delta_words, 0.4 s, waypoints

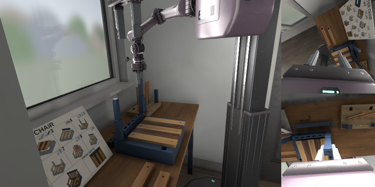R -20 230 1039, 0 100 0, 42 0 91, 24. L -29 -30 461, 0 100 1, -59 0 81, 63. Base. Camera 546, -2 29 96, 100 7 0

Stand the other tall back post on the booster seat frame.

R right 2 down 3 away 1 tipaway 0 close 24 L right 0 cw 1 B500500500
